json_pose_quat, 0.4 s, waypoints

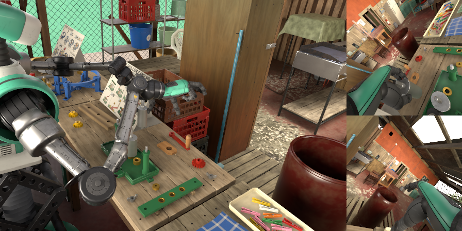R 554 -332 382, 61 -19 -77, 74 -21 64, 96, tips 15 -12 123, 24 105 124, 6 106 125, -10 40 66, -21 39 60. L 513 -75 238, -1 -1 -100, -87 50 0, 35, tips 16 -24 124, 25 -75 125, 6 -74 125, -10 -43 56, -22 -42 51. Base. Camera -82 -997 840, 56 66 -49, 79 -61 8
{"right": {"position": [0.554, -0.332, 0.382], "rotation": [0.275, 0.752, 0.565, 0.199], "gripper": 0.096, "thumb": [0.015, -0.012, 0.123], "index": [0.024, 0.105, 0.124], "middle": [0.006, 0.106, 0.125], "ring": [-0.010, 0.040, 0.066], "little": [-0.021, 0.039, 0.060]}, "left": {"position": [0.513, -0.075, 0.238], "rotation": [0.006, 0.502, -0.865, 0.003], "gripper": 0.035, "thumb": [0.016, -0.024, 0.124], "index": [0.025, -0.075, 0.125], "middle": [0.006, -0.074, 0.125], "ring": [-0.010, -0.043, 0.056], "little": [-0.022, -0.042, 0.051]}, "base": [0.000, 0.000, 0.000]}

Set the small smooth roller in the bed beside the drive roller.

{"right": {"position": [0.553, -0.332, 0.384], "rotation": [0.275, 0.751, 0.566, 0.200], "index": [0.024, 0.106, 0.124], "ring": [-0.010, 0.041, 0.066], "little": [-0.021, 0.039, 0.061]}, "left": {"position": [0.476, -0.149, 0.234], "rotation": [0.005, 0.501, -0.865, 0.006], "gripper": 0.021, "thumb": [0.020, -0.068, 0.104], "index": [0.021, -0.050, 0.118], "middle": [0.006, -0.052, 0.117], "ring": [-0.010, -0.044, 0.055]}}
